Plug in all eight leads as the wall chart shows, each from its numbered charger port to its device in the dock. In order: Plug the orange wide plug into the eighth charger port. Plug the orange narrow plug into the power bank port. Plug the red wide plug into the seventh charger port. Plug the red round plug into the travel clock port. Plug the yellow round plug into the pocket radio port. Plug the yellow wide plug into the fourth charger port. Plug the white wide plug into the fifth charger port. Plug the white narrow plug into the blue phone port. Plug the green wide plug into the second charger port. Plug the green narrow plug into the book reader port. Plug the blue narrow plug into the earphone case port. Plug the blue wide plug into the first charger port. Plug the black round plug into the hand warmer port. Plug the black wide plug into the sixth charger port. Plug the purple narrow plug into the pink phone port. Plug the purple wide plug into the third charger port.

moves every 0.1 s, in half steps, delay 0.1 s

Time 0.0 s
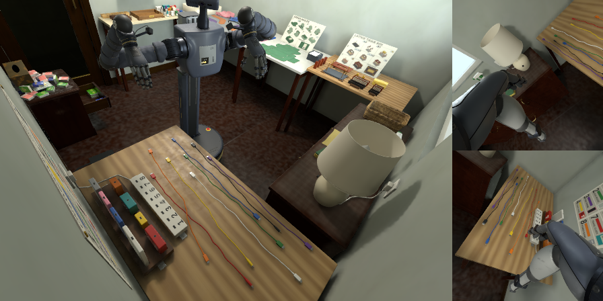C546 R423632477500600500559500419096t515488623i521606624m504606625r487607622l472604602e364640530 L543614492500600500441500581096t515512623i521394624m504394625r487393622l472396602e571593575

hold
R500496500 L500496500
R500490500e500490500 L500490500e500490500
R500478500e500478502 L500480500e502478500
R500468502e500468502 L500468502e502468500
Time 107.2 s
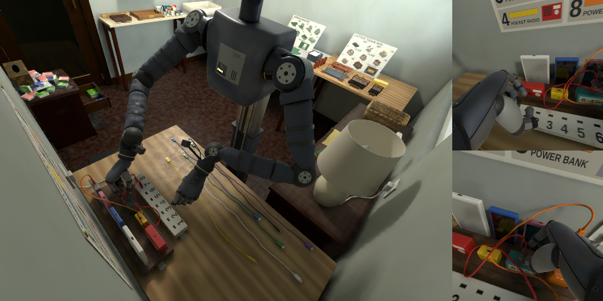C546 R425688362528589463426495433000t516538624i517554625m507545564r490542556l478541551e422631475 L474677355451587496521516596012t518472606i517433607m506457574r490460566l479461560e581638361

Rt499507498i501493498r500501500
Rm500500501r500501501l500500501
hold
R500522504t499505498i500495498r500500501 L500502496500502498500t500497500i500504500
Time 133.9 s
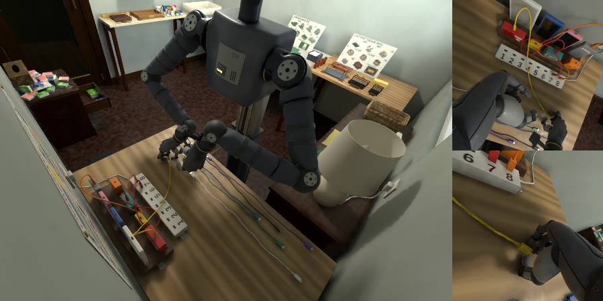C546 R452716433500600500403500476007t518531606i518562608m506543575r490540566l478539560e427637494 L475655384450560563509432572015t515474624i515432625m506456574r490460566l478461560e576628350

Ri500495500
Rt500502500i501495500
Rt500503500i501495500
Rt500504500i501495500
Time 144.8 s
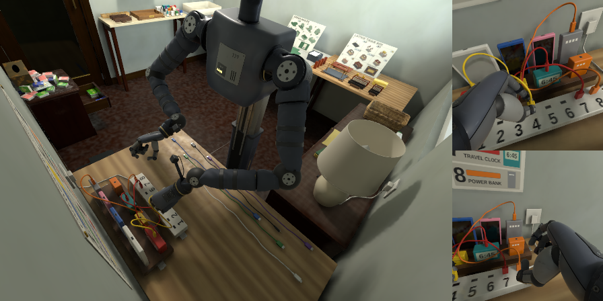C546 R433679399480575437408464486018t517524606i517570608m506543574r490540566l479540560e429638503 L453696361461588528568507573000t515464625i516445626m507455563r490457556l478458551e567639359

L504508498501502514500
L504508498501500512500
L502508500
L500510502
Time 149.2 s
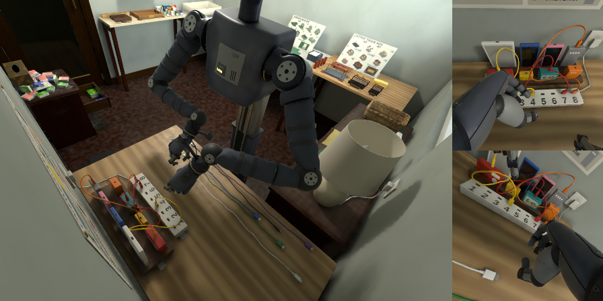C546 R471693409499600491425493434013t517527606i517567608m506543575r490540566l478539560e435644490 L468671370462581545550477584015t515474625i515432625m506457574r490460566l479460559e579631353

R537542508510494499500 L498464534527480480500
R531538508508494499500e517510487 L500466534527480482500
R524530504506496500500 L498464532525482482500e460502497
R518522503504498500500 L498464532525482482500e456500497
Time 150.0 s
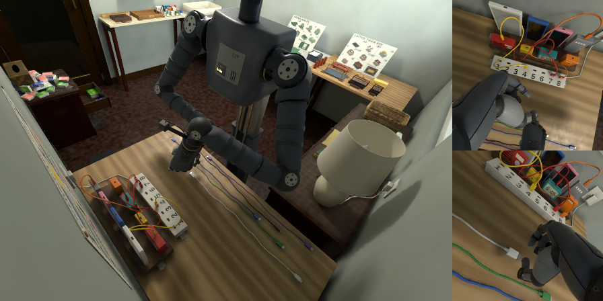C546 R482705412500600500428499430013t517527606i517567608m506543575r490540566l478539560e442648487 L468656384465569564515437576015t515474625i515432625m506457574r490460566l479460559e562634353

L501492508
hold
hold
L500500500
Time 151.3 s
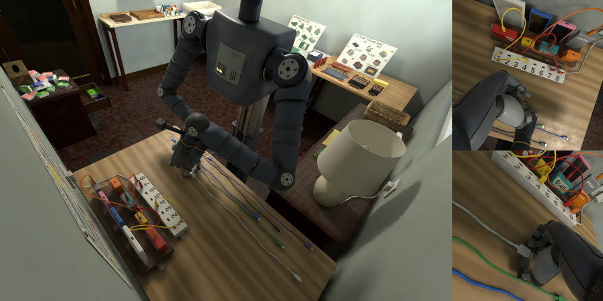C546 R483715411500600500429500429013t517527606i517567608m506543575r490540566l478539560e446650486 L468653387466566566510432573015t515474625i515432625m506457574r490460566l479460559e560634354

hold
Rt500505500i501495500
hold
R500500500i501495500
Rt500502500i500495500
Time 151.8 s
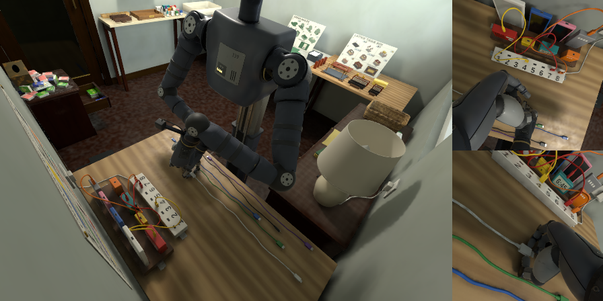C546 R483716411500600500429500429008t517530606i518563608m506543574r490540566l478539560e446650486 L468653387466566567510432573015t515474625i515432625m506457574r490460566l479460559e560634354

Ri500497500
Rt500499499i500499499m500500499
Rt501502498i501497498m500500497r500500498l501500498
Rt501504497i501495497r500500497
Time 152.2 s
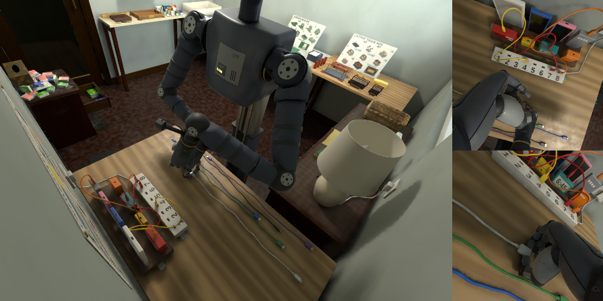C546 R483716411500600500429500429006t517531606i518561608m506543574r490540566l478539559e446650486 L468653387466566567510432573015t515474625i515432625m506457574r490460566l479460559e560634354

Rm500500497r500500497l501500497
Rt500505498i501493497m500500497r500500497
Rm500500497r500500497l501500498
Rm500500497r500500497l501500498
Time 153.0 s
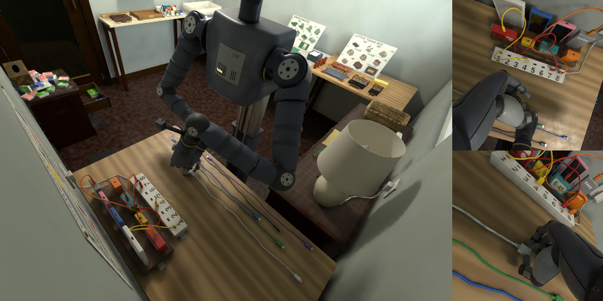C546 R482711411500600499428500430004t518532606i518560608m506543566r490540559l479539554e445650486 L468653387466566567510432573015t515474625i515432625m506457574r490460566l479460559e560634354

R476414496476524496500e485492523
R467424492474526494500m500501498r500501499l500501499e486492525
R465442490472526494500e490496525
R465458490472528496500e496498524
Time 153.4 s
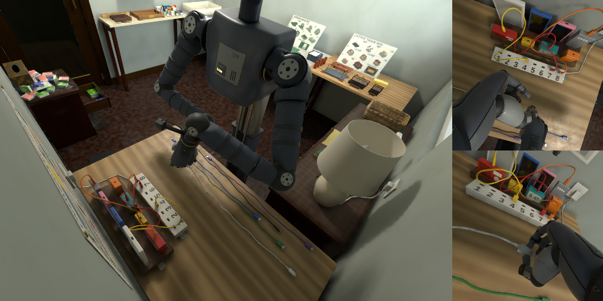C546 R477695409503598481417492444005t518532606i518560608m506544563r490541557l479540552e441648490 L468653387466566567510432573015t515474625i515432625m506457574r490460566l479460559e560634354

R463468490472528496500r499501499l500501499 L498502502
R461472488472528494500 L495504508
R459474489472528494500 L493508516
R461474488472528496500 L491510521
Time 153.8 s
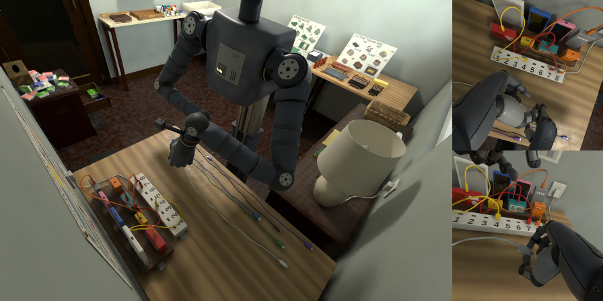C546 R469688405501592461407486465005t518532606i518560608m506545563r490542556l478541551e441647495 L467654388466566567510432573015t515474625i515432625m506457574r490460566l479460559e559635354

R461472488472526496500 L489512521
R461474486472526496500e501500508 L489510521
R461474486472528496500e502500504 L491510521
R461476488474528496500e506502504 L493508516
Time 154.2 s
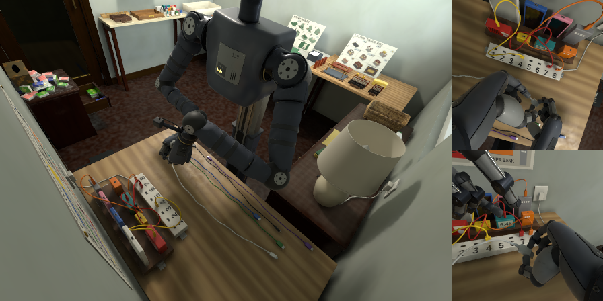C546 R460681402495582443402485487005t518532606i518560608m506545563r490542556l478541551e441647498 L465656392466566567510432573015t515474625i515432625m506457574r490460566l479460559e556637356

R467480490478522495500e506504504 L493508514
R477484491482516497500e504504502 L495506512
R486490495488510499500 L497504508
R494496498
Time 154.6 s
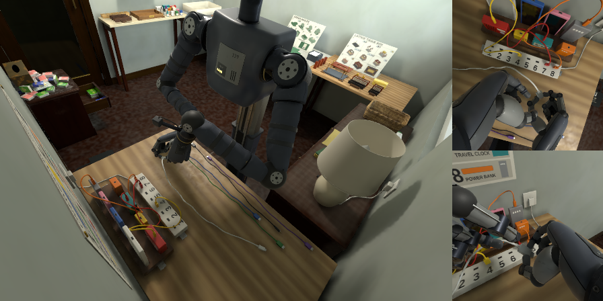C546 R454677400488573432401487504005t518532606i518560608m506545563r490542556l478541551e442648499 L464658395466566566510432573015t515474625i515432625m506457574r490460566l479460559e554638358

hold
hold
hold
L495512510
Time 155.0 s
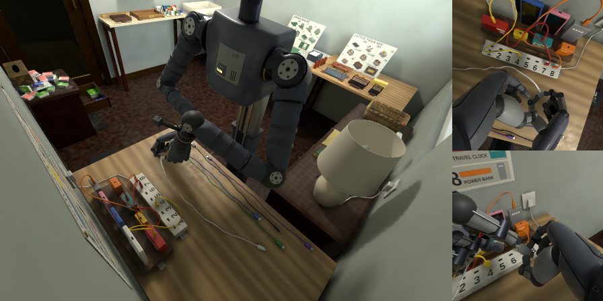C546 R454677399487572432401487504005t518532606i518560608m506545563r490542556l478541551e443648499 L464658395466566566510432573015t515474625i515432625m506457574r490460566l479460559e554638358

L487524521500500498500
L485534521
L485538513500500498500
L488538495
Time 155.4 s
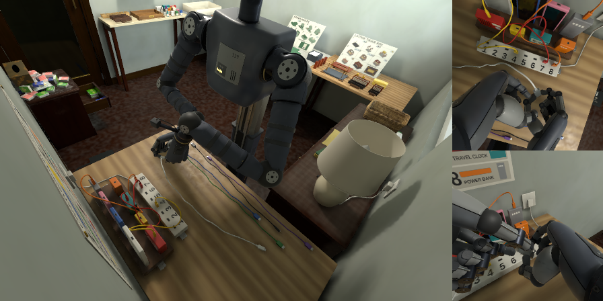C546 R453677399487572432401487504005t518532606i518560608m506545563r490542556l478541551e443648499 L461664399467567567509432573015t515474625i515432625m506457574r490460566l479460559e553640361

L491534481
L491528479500500498500
L485520487
Rt499504498m500501500r500501500l500501500 L484510497
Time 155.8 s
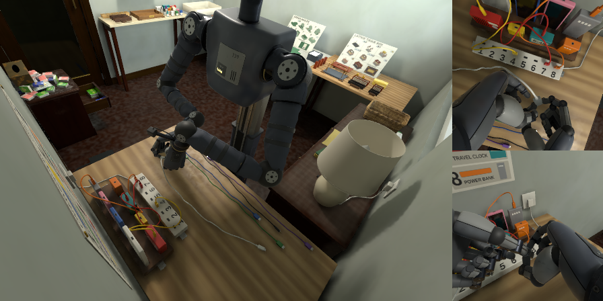C546 R454677399487572432401487504005t518532606i518560608m506545563r490542556l478541551e443648499 L459670396468567567509432573015t515474625i515432625m506457574r490460566l479460559e553641362

L486504503
hold
hold
L500498500
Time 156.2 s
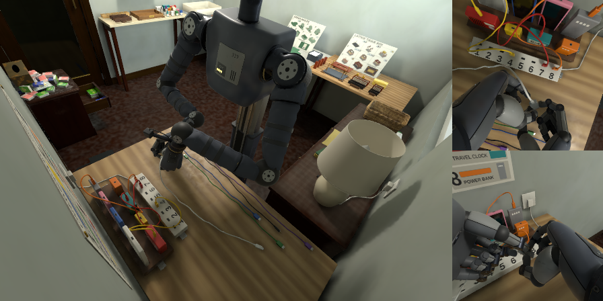C546 R453677400487572432401487504005t517532606i518560608m506545563r490543556l478542551e443648499 L456671396468567567509432573015t515474625i515432625m506457574r490460566l479460559e551641362

hold
hold
hold
hold
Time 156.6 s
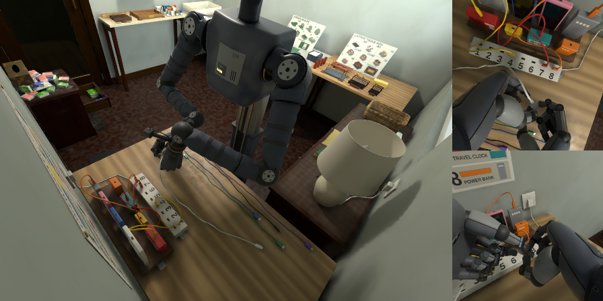C546 R454677399487572432401487504005t517532606i518560608m506545563r490543556l478542551e443648499 L456671396468567567509432573015t515474625i515432625m506457574r490460566l479460559e550641362

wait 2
L498502502500498502500t500495500i500504500
L494506506
L493506509500498502500t500495500i500505500
L494506506t500495500i500505500
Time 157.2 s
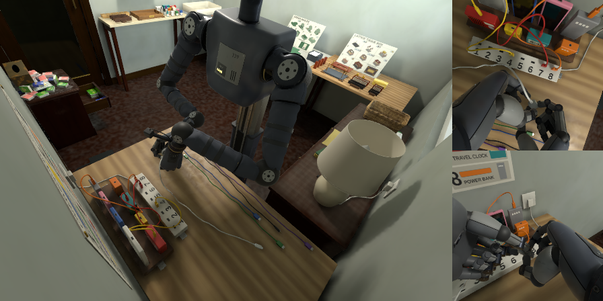C546 R454677399487572432401487504005t517532606i518560608m506545563r490543556l478542551e443648499 L456672396466567566509432573010t515471625i515434625m506457574r490460566l479460559e550641363

L498504504502500502500t500495500i500505500
Lt500495500i501505500
L500500500t500495500i501505500
Lt500495500i501505500
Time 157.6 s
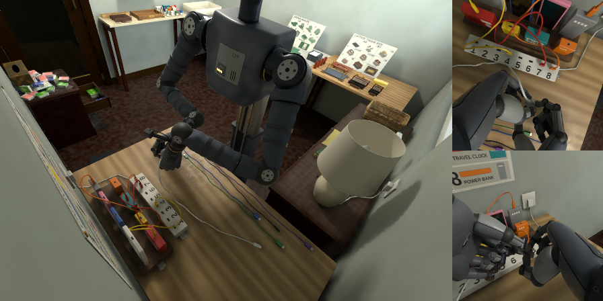C546 R454677399487572432401487504005t517532606i518560608m506545563r490543556l478542551e443648499 L455672397465566567509431572001t515465625i516440626m506457574r490460566l479460559e550642364

Lt500500499i500505500
Lt500495498i500505498
Lt501489497i502510497m500500498r500500498l500500499
Lt501485496i502512495m500500497r500500497l501500497
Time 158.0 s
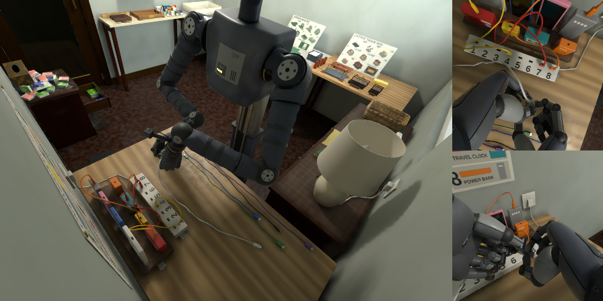C546 R454677399487572432401487504005t517532606i518560608m506545563r490543556l478542551e443648499 L455672397465566567509431572000t515464625i516444626m506457574r490460566l479460559e550642364

Lm500500497r500500497
Lm500500497r500500497l501499498
Lm500500497r500500497l500500498
Lm500500497r500500497l500500498
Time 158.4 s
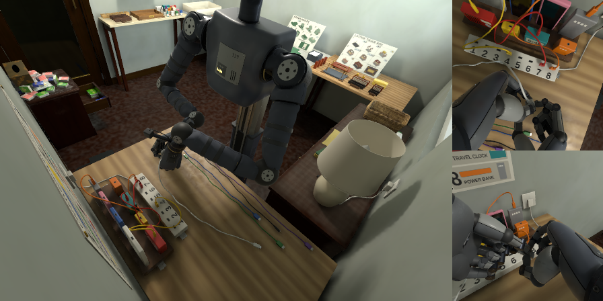C546 R454677399487572432401487504005t517532606i518560608m506545563r490543556l478542551e443648499 L455672397465566567509431572000t515463625i516444626m506457571r490460563l479460556e550642364

Ri502492496
Lm500500497r500499497l500499498
Rt500503499i501494497
Rt500501500i500498499 Lm500500497r500499498l500499498
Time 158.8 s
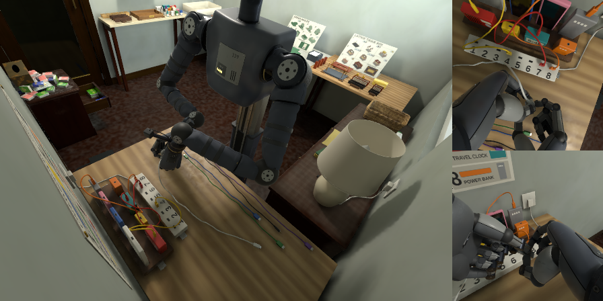C546 R453677399487572432401487504005t517532606i519560608m506545563r490543556l478542551e443648499 L455672397465566567509431572000t515463625i516444625m506456568r490460559l479460554e550642364

Rt500499500i499501500
Rt500498500i499502500 Lm500500497r500499498l500499498
Rt500496501i500504500
Rt500496500i500504500
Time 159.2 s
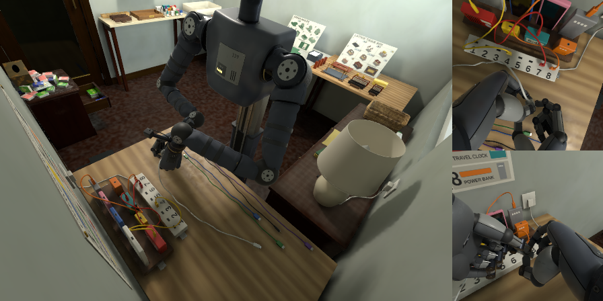C546 R454677399487572432401487504007t517531607i518562608m506545563r490543556l478542551e443648499 L455672397465566567509431572000t515463625i516444626m506456565r490459557l478458552e550642364

Rt499494500i499508500m500499505r500499502l501498503 Lm500499499r499498499
Rm500498507r500498506l500499503
Rt500497499m500498507r500499504l500499504
Ri500501499m500500506
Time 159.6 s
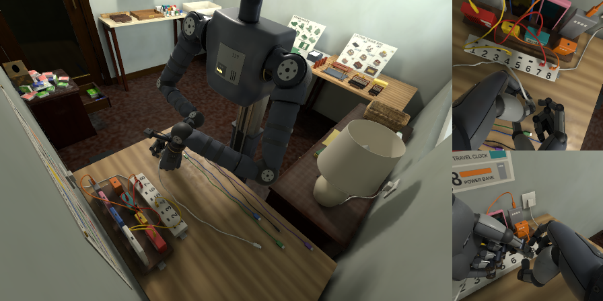C546 R454677399487572432401487504017t517525607i517569608m506544567r490541559l478541553e443648499 L455672397465566567509431572000t514462625i516444626m506455563r490457556l478458551e550642364

Rm500500504r500500502
Rm500500503l501498503
R500500502r500500502l501498503 L502498496
R501506514r500500502l501499503 L505494482
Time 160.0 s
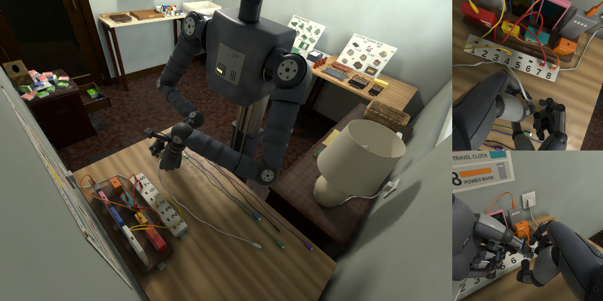C546 R454677399487572432401487504018t517524606i517570607m506543574r490541562l478540556e443648499 L455672397465566567509431572000t514462625i516444626m506455563r490457556l478458551e550642364

R498512526r500500502 L508490467496502500500e511484477
R486512527502498502500r500500502 L504494470488510503500
R469510522502496506500 L497502480478518505500
R457506515505494510500r500499501 L491508485474522508500
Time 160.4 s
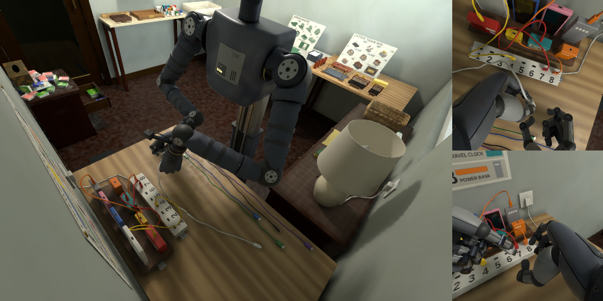C546 R452679403488572432401486504018t517524606i517570607m506543574r490541565l479539559e441647503 L456671392467568565512434574000t514462625i516444626m506455563r490457556l478458551e552639360

R450502509507492514500 L489510483472524508500
R448500503507490516500e463472512 L489512481470524508500
R446500502507490516500e461470513 L489514479471524510500
R444500502507490514500e465470512 L489514479471524510500
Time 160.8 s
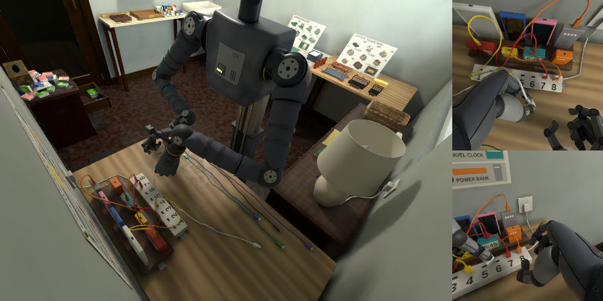C546 R442679406485574434403477497018t517524606i517570607m506543574r490540566l479539559e435642507 L454674388473579556528451583000t514462625i516444626m506455563r490457556l478458551e551637358

R446500503507490514500e469472514 L489516479470522508500
R452498503505492514500e473474512 L489516481470522508500
R460500503505492512500e479478509 L489516479470524508500
R468500502505494508500 L484520471471524510500
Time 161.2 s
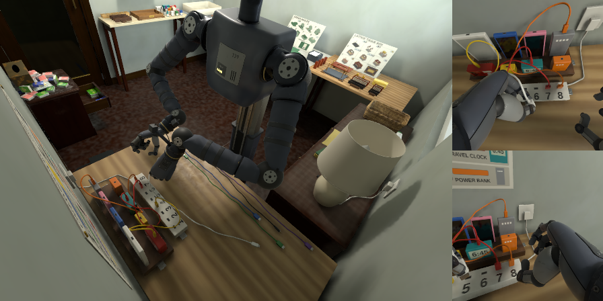C546 R431679406481575437406468489018t517524606i517570607m506543574r490540566l479539559e428636509 L452677383477588542545472585000t514462625i516444626m506455563r490457556l478458551e550635356

R478498501502496506500 L482528463473524510500
R488498499 L481534457472524508500
L481536457472522508500
L484542465478518507500
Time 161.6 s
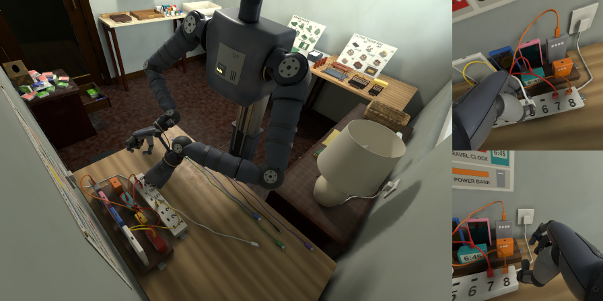C546 R426679406480575437408464486018t517524606i517570607m506543574r490540566l479539559e426633510 L448683375478594527561492579000t514462625i516444626m506455563r490457556l478458551e551633354

L488548477484512505500e498502502
L495552490490508503500
L498548498
L500532502498502502500
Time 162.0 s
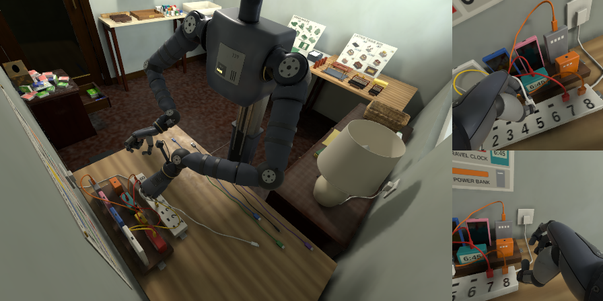C546 R426679406480575437408464486018t517524606i517570607m506543574r490540566l479539559e426633510 L446693369477596517569504572000t514462625i516444626m506455563r490457556l478458551e550634354

hold
hold
hold
hold
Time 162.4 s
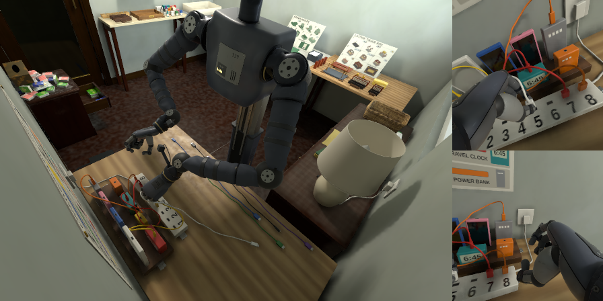C546 R426679406480575437408464486018t517524606i517570607m506543574r490540566l479539559e426633510 L446697369476596516570505571000t514462625i516444626m506455563r490457555l478458551e550635356

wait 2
L502508498506496504500
L504514496510494507500
L504514498
L502512500
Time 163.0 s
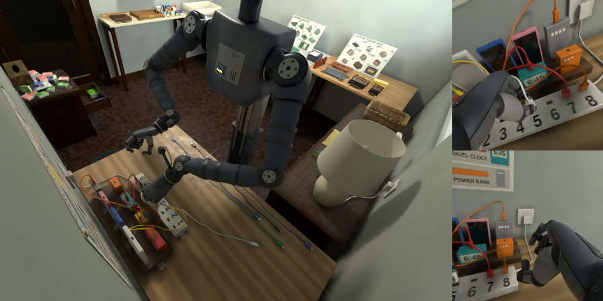C546 R426679406480575437408464486018t517524606i517570607m506543574r490540566l479539559e426633510 L446699369473594520568504573000t514462625i516444626m506455563r490457555l478458550e552636357

L500512500
L500512500
L500512502
L502514502
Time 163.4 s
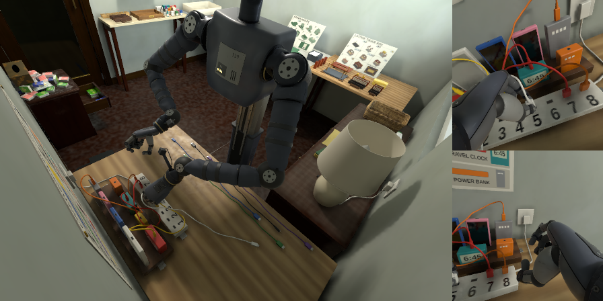C546 R426679406480575437408464486018t517524606i517570607m506543574r490540566l479539559e426633510 L446700369473594520568505573000t514462625i516444625m506455563r490457555l478458550e552637357

L502514500
hold
L502514500
hold
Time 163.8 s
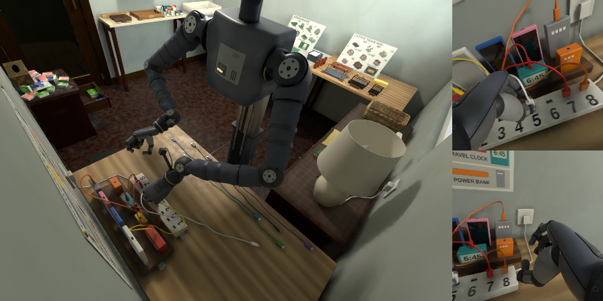C546 R426679406480575437408464486018t517524606i517570607m506543574r490540566l479539559e426633510 L446700369472594519568505573000t515462625i516444625m506455563r490457555l478458550e552637358

L502512500
L502506498
L502498498
L500490500
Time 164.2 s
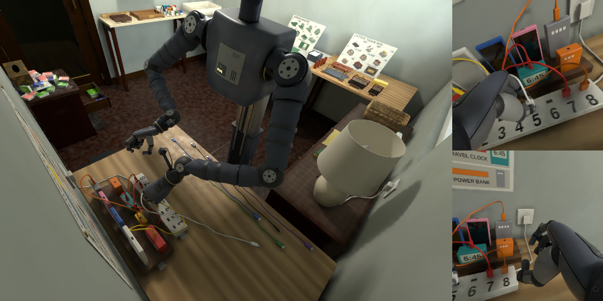C546 R426679406480575437408464486018t517524606i517570607m506543574r490540566l479539559e426633510 L446700369473594519568505573000t514462625i516444625m506455563r490457555l478458550e552637358

L498484500
L498488500
hold
L500498500
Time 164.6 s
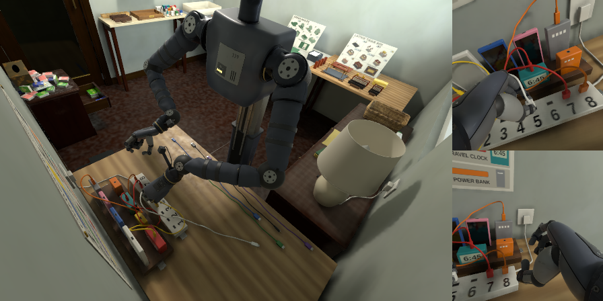C546 R426679406480575437408464486018t517524606i517570607m506543574r490540566l479539559e426633510 L446698369473594520568504573000t514462625i516444625m506455563r490457555l478458550e553637357

hold
hold
hold
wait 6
L500506500504498500500
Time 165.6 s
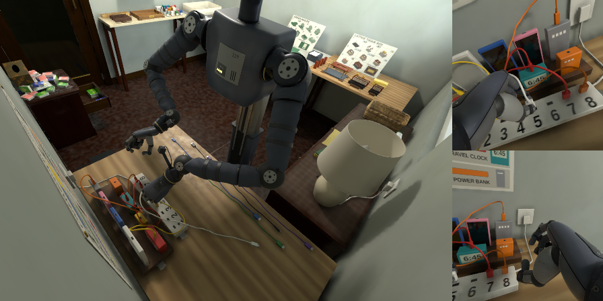C546 R426679406480575437408464486018t517524606i517570607m506543574r490540566l479539559e426633510 L446698369473594520568504573000t514462625i516444625m506455563r490457555l478458550e553637357

L500510500508498497500
L500512500
L500512500
L502512500
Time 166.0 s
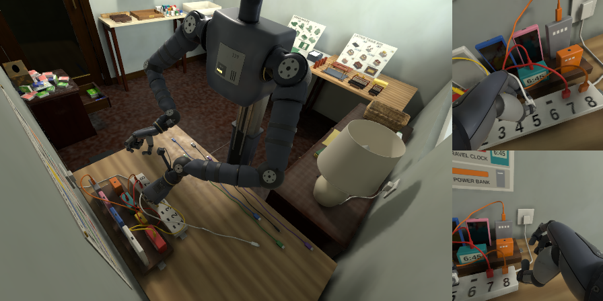C546 R426679406480575437408464486018t517524606i517570607m506543574r490540566l479539559e426633510 L446700369474594523567501574000t514462625i516444625m506455563r490457555l478458550e552637357

L502510500
L502512502t502488496i502511496e498498498
L500514502
hold
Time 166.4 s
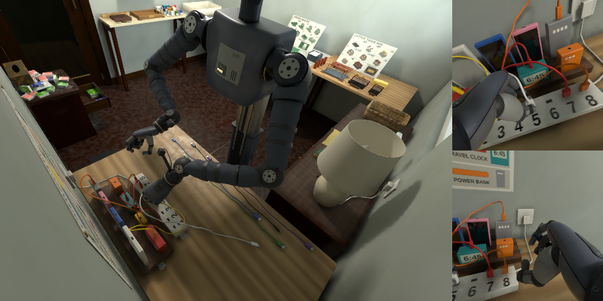C546 R426679406480575437408464486018t517524606i517570607m506543574r490540566l479539559e426633510 L446700369473594522567501574000t514462625i516444625m506455563r490457555l478458550e552637357

hold
L502512500
hold
Lt502486495i502514495r500500501l500500501
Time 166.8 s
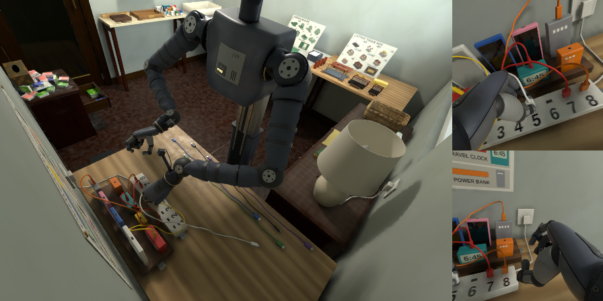C546 R426679406480575437408464486018t517524606i517570607m506543574r490540566l479539559e426633510 L446700369473594522567502574000t515462625i516443626m506455563r490457555l478458550e552636357

Lt503478491i504522491m500500501r500501502
L502512502t504472488i505527488
L504516502502492500500i505527487r500500501
L506518504502488500500
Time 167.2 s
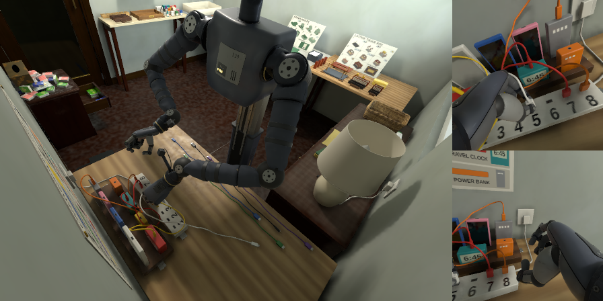C546 R426679406480575437408464486018t517524606i517570607m506543574r490540566l479539559e426633510 L446700369473594522567502574000t515462624i516444626m506455563r490457555l478458551e552636357

L506522504502498498500m500500499
L504524502502510498500
L504526500502516498500
L504528500502516498500
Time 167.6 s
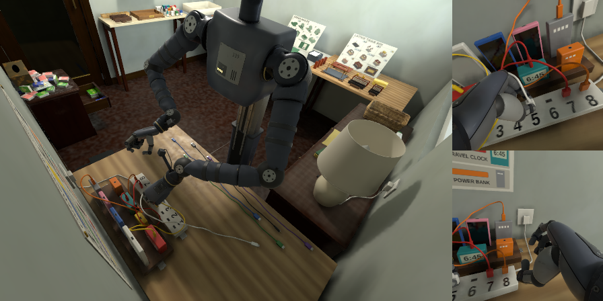C546 R426679406480575437408464486018t517524606i517570607m506543574r490540566l479539559e426633510 L446701369473594523567502574000t515461624i517444626m506455563r490457555l478458551e552637358

L506532502502504498500
L508534501502492498500
L508532501502490496500
hold
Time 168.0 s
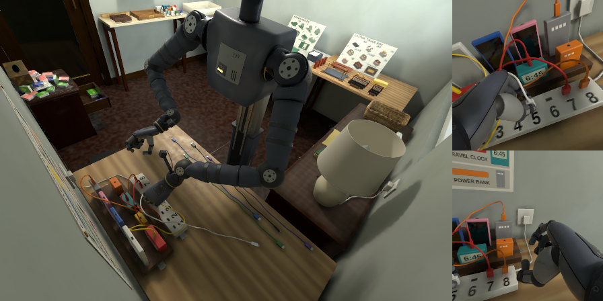C546 R426679407480575437408464486018t517524606i517570607m506543574r490540566l479539559e426633510 L446702369472593523568502573000t515461624i517444626m506455563r490457554l478458551e552637357

hold
L506526502
L506528502
hold
L506530502
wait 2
